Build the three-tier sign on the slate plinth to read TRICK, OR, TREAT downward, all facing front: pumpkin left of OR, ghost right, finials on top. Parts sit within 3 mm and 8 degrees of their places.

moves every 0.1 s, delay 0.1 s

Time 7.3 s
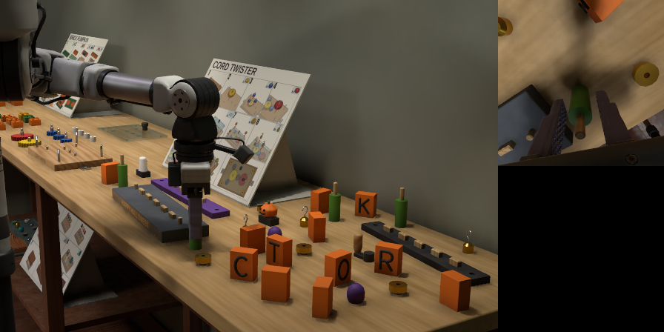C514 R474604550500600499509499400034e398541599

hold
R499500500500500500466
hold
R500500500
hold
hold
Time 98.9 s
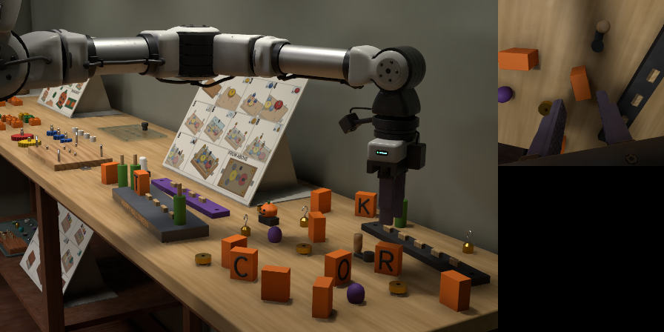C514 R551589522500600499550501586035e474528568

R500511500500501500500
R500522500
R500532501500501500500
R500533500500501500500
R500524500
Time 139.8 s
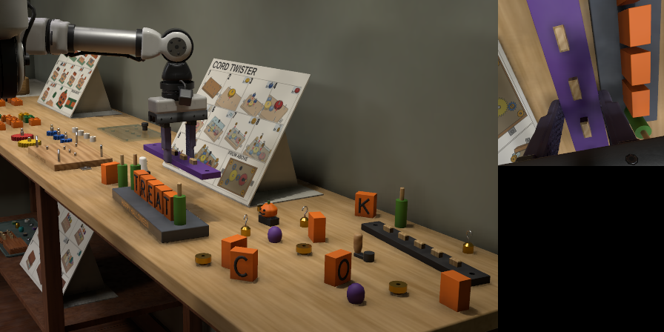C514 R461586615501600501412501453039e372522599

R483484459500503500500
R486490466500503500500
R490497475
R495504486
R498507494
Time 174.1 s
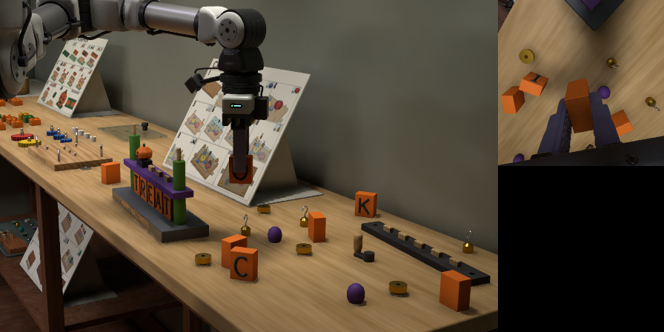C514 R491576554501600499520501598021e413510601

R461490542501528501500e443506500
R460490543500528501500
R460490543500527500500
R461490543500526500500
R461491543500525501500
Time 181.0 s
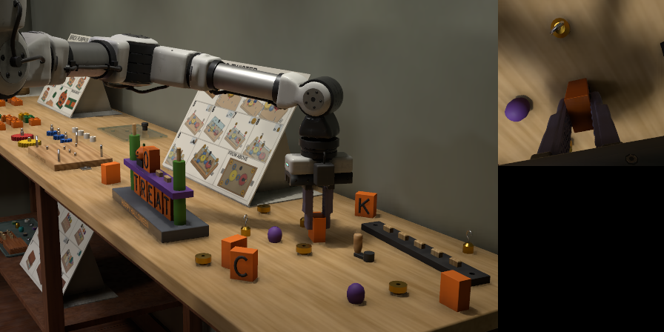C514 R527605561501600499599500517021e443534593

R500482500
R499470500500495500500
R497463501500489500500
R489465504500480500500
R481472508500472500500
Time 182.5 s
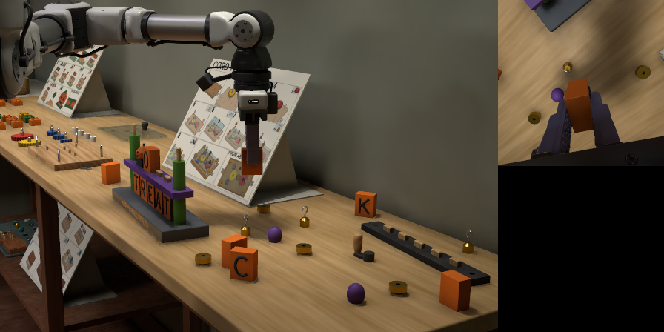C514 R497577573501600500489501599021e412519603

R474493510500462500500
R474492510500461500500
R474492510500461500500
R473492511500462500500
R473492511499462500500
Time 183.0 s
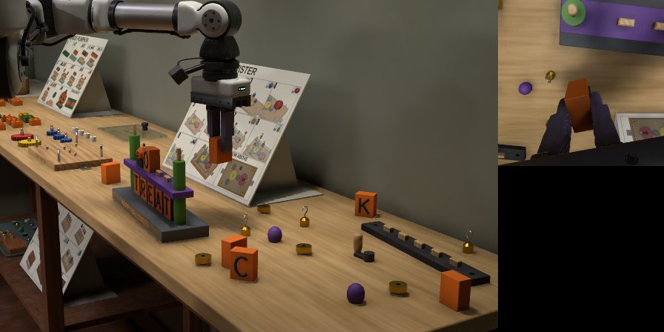C514 R482573579501600500426501567021e397514603

R472492511499462500500
R471492511500462501500e470492493
R470491511500462501500e469491491
R469492512500463500500e466492489
R468493512500465500500
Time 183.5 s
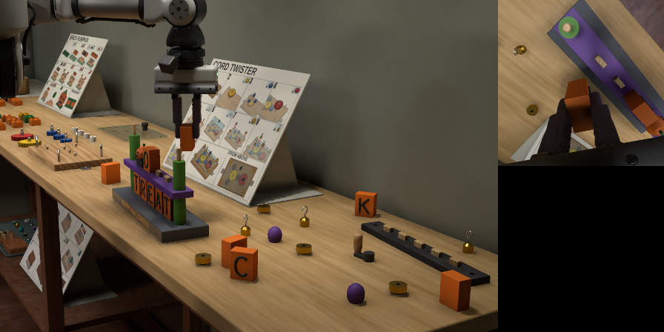C514 R467568585501600500400501501021e379509599

R471496512500471501500
R476501510500477501500
R485506505500486500500
R494507502500493500500
R499505501
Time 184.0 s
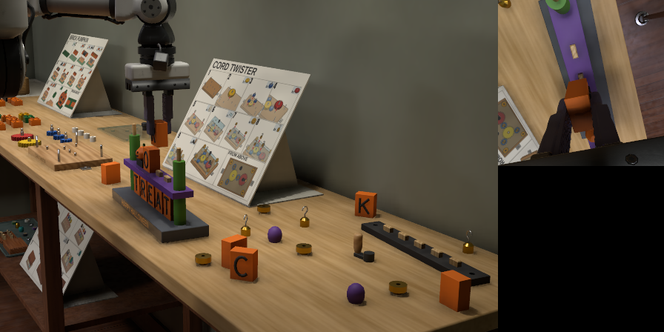C514 R454568590501600500409501459021e364506593

hold
hold
hold
R499511500499500500500
R499523500
R500527500
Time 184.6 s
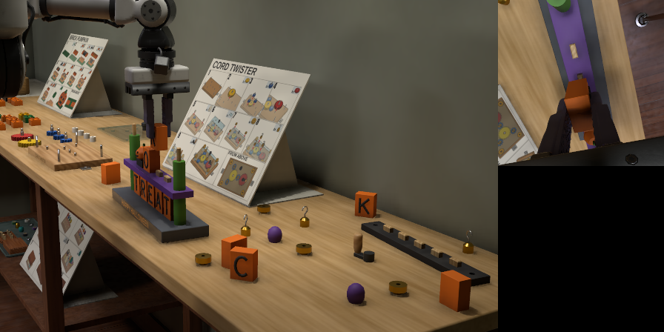C514 R454571590500600500409500458021e364507593

R501525500
R500519499
R500513500
R500506500
hold
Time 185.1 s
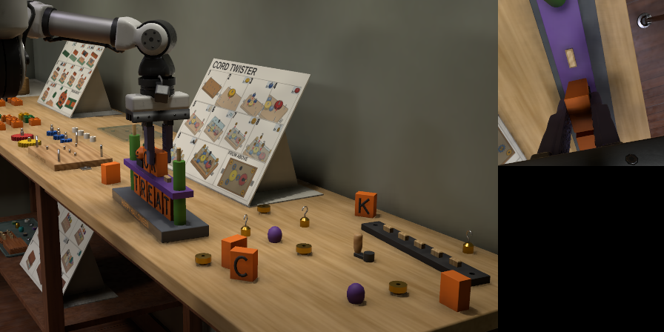C514 R454583590500600499409500458021e365513595

hold
R500501500499500500514
hold
hold
hold
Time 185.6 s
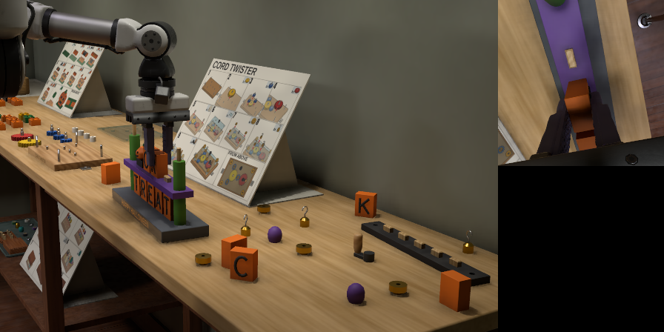C514 R454583590500600499409500458029e365513595

hold
hold
R500496500
R500489500
R500481501
R500474503
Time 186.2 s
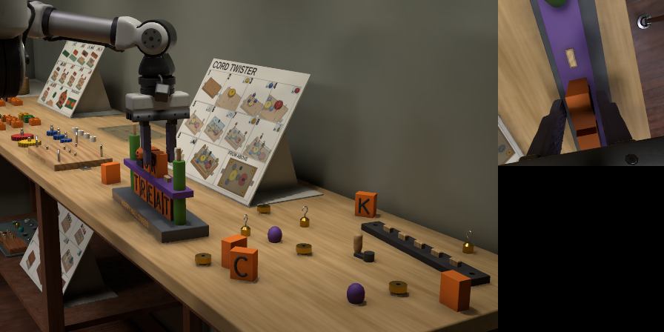C514 R454581590501600499409500458035e365512595

R500476511
R499483524500499500500e498499499
R499491538e500504501
R500500548500499500500
R500506554
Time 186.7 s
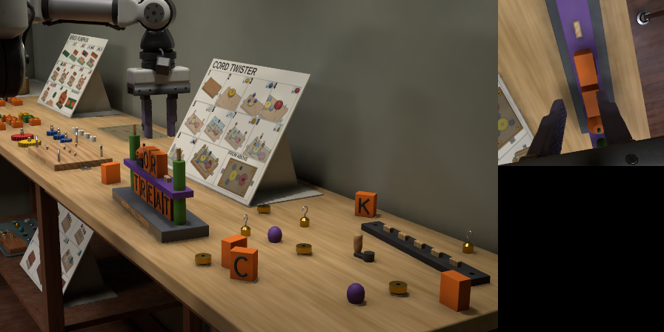C514 R454571600501600499410500457035e364509594

R499509557501499500500
R497510559501498500500
R494510559
R490510558501499500500
R486511557501499500500
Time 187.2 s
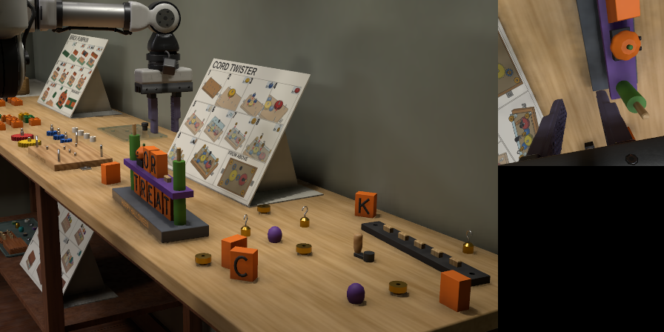C514 R453575631501600498411500455035e370513597

R482511555501498500500
R479511554
R476512552502499500500
R475513550502499500500
R477513544501499500500
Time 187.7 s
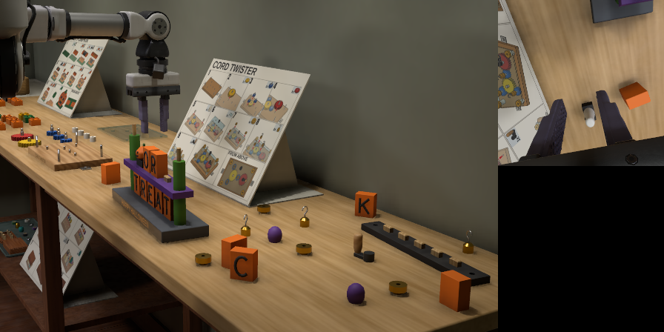C514 R443581661501600499412500453035e377519600

R483514535
R489514523
R495514511
R499510504
hold
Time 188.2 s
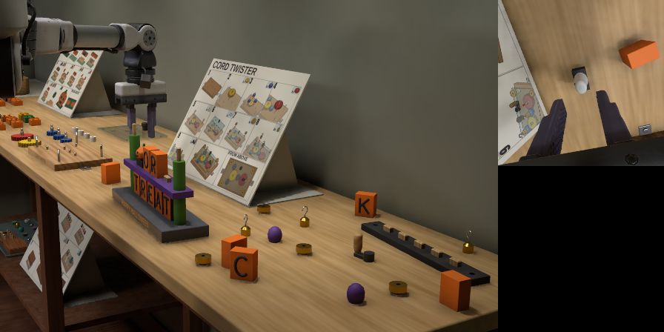C514 R435589677501600499412501452035e385524602

hold
hold
R499510500500499500500
R500521500
R500536500
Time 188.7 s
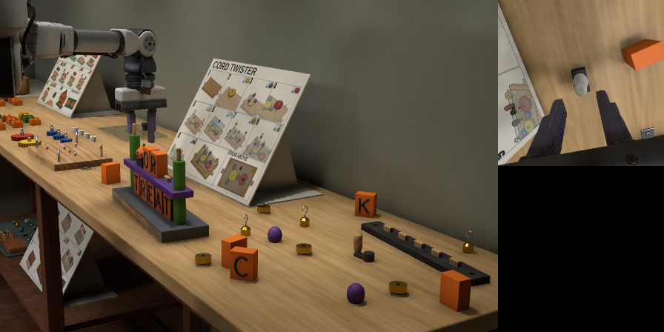C514 R435592677501600499413501451035e385525602

R500544500
R500537500501499500500
R501523500
R500510500500500500500
hold
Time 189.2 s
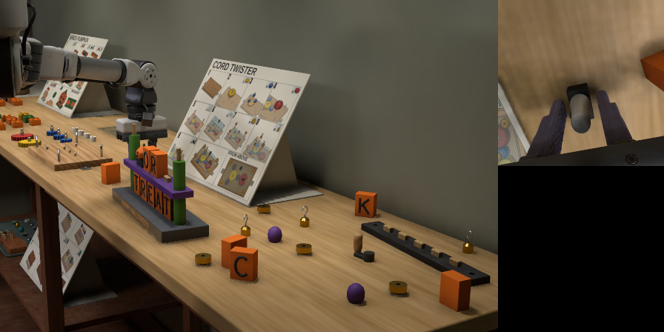C514 R435610677501600500413501450035e387535602

R500500500
R500500500500500500465
hold
hold
hold
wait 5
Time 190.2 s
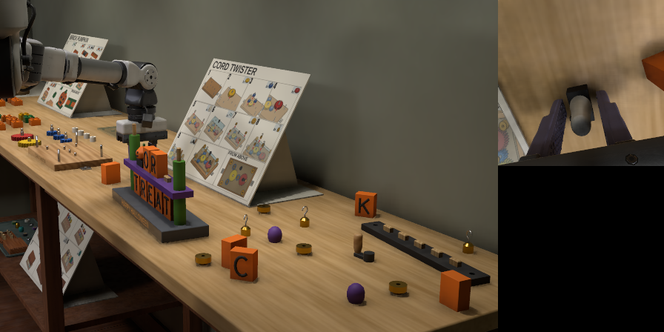C514 R435610677501600499413501450031e387535602

hold
hold
hold
R500491500
R500480500500501500500
R500468498500504500500
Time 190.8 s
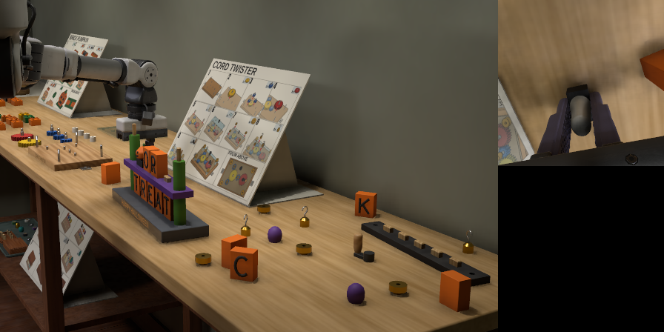C514 R436607677501600500413501451021e387534602

R501462495500509500500
R505462484500518500500
R507466471500526500500
R510473461499532500500e474487493
R511478456499535500500
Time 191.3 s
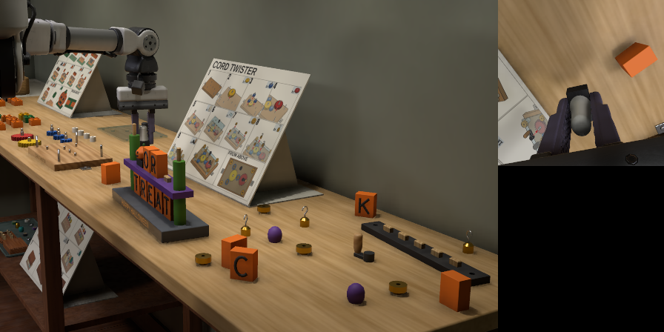C514 R438588668501600501402501481021e379524601

R512482456499537500500
R511483456499538500500
R511484457499538500500
R511485458499538500500
R511486459499539500500
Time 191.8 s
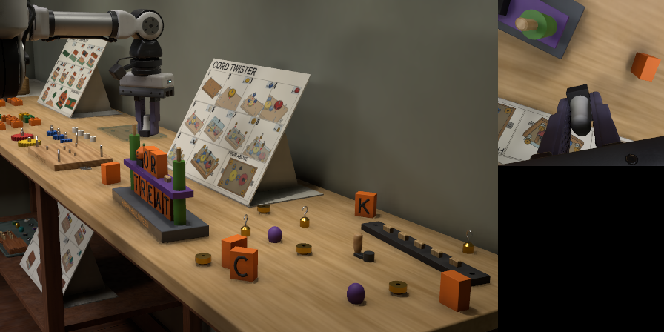C514 R443578644501600500413501549021e367518596

R511486460499539500500
R511486460499539500500
R511485460499539500500
R510485460500539501500
R510485460500539500500e501500500
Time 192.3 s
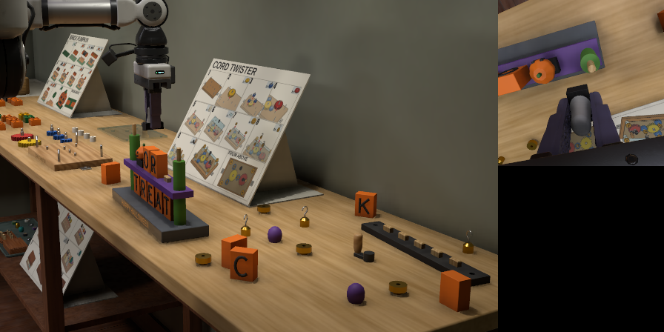C514 R449570622501600500468500595021e363514594

R511485460499539500500e501502501
R511485460499538500500e505499502
R511485458499538500500e507495502
R511486457500537500500e509496503
R511489458500535500500
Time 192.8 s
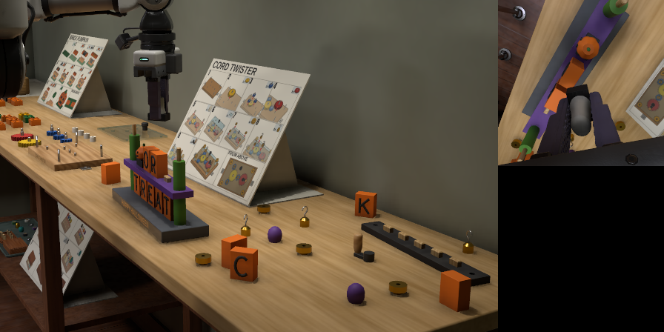C514 R454562599501600501540499592021e364513594

R511494460499532500500
R509505466499528501500
R507515473500524500500
R505525482500521500500
R503530490500519500500
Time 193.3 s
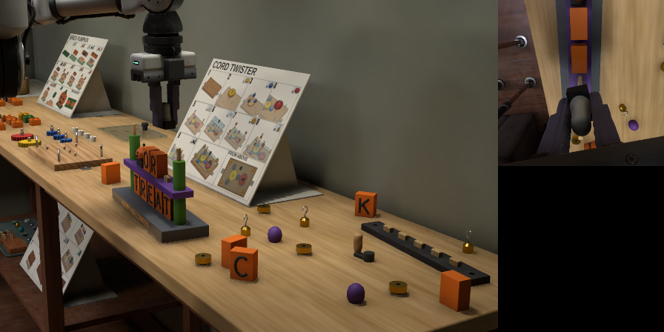C514 R459564581501600501582499557021e370514597

R501526496499513500500
R500517498499507500500
R500508499
hold
hold
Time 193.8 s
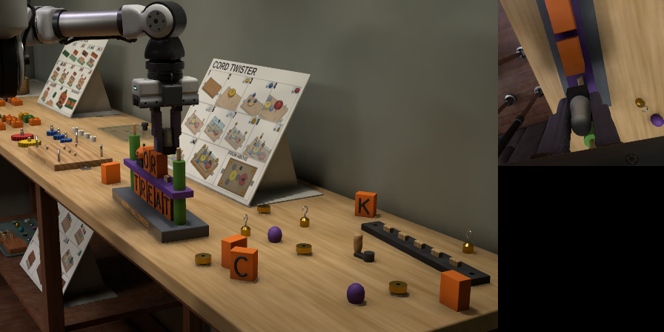C514 R459574579501600500591500542021e371521598

hold
R499511501501500500500
R499523502
R500527501501499499500
R500525500
R500519500
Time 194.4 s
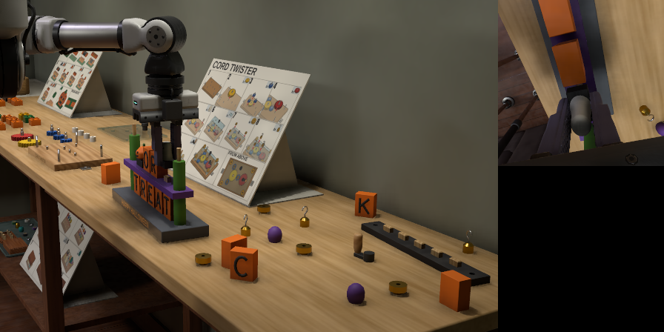C514 R459582580501600501590499543021e371524598

R500513500
hold
R500502500
hold
hold
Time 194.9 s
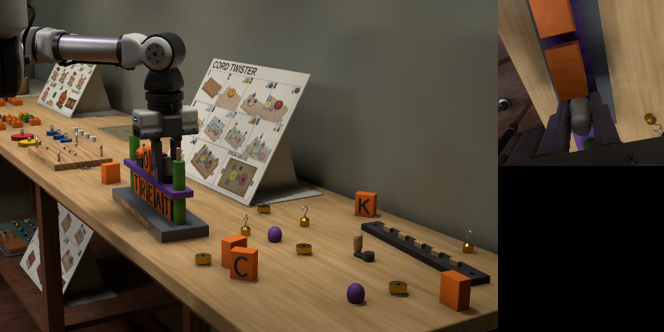C514 R459587579502600501590498543021e370527598

R500502500500500500513
hold
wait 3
R501500500
R501495500
R500487500
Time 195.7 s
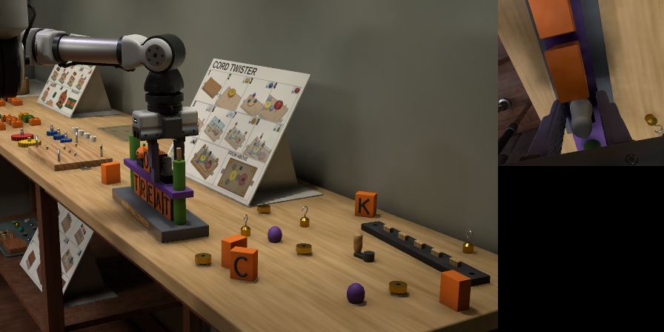C514 R459588579502600501590498543034e370528598

R500477500
R500467500e500487500
R506466499500500501518
R517473497
R532484494500501500500
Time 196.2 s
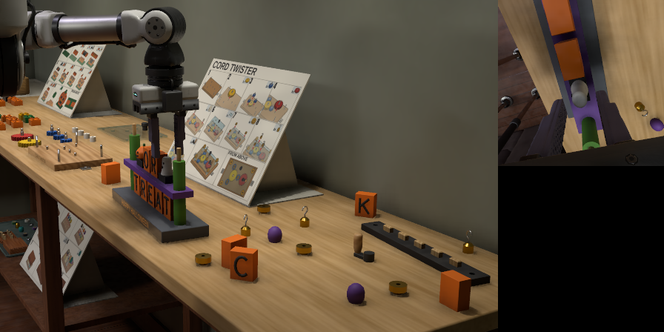C514 R460575579501600501590498543034e372521599

R545494491
R554501490
R558505489
R559507489499500500500
R559507488
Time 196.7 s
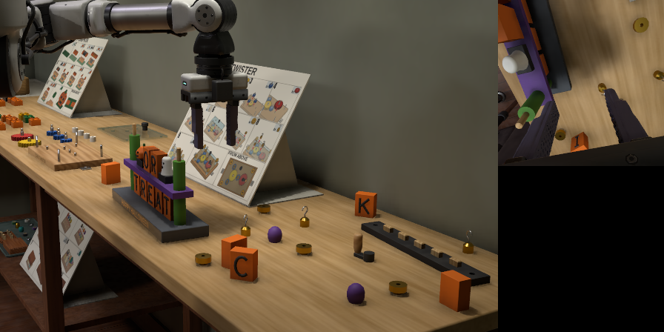C514 R485571575501600501591499542052e399518603

R558508487500501499500
R558508486
R558509484
R557509483
R556509481500501500500
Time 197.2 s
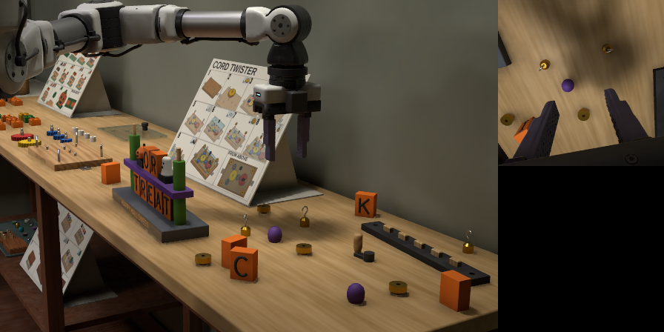C514 R516575567500600500591500541052e432519598

R556509479
R555509477
R554509475
R552510474500501499500
R551511474
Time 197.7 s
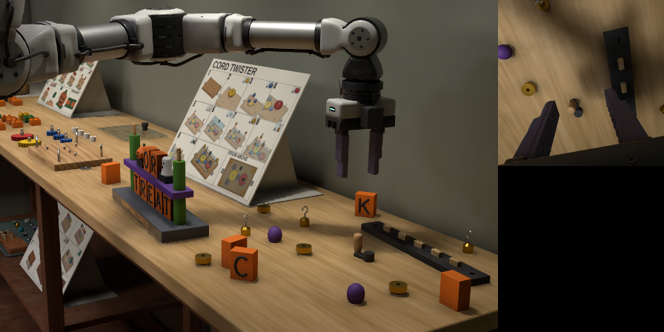C514 R546580555499600499591501541052e461522582

R545513477
R536514482
R524514489
R512513495
R504510499
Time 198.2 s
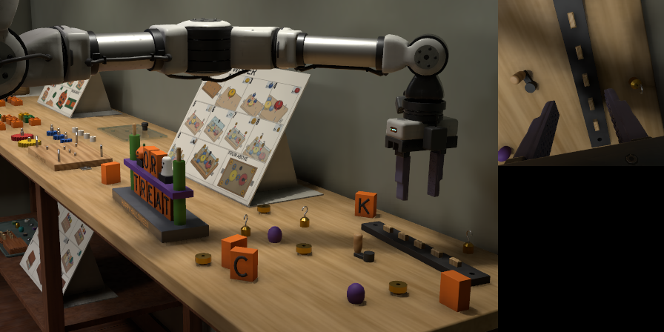C514 R568587543499600499592501540052e479526559

R501505501500500499500
hold
hold
hold
R500510500
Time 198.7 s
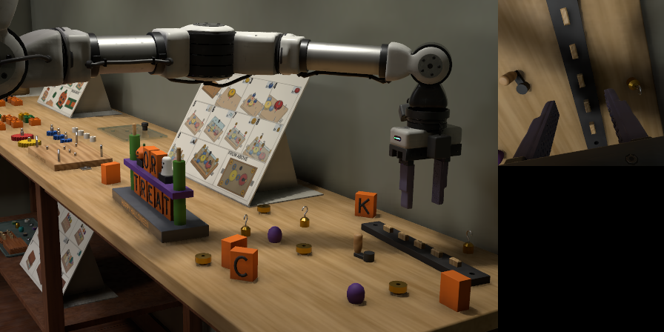C514 R569589543500600499592500540052e480527558

R500522500
R500536500
R500543500
R500537500
R500524500
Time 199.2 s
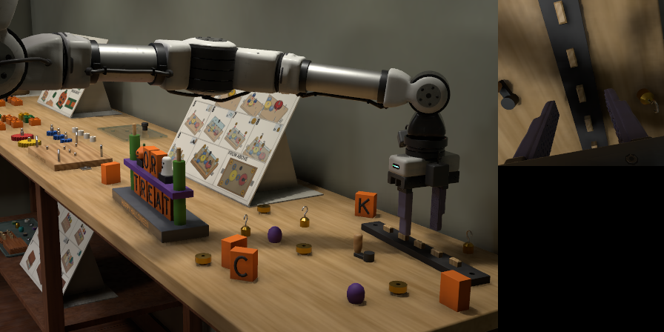C514 R569603543500600499592501540052e480534557

R500511500
R500503500
hold
R500499500500500500460
R500500500500500500460
R500500500500500500460
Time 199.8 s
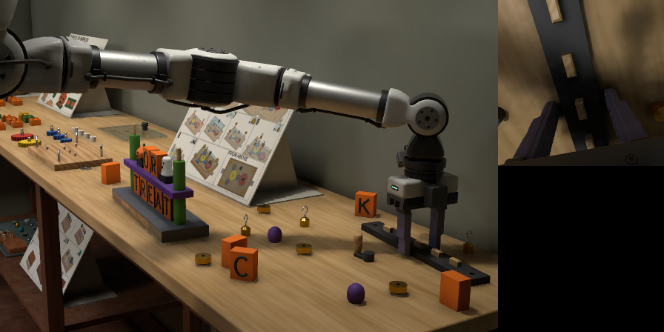C514 R569610543500600499592501540052e481537556

R500500500500500500460
R500500500500500500490
R500500500500500500490
R500500500500500500490
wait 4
R500491500
R500480500
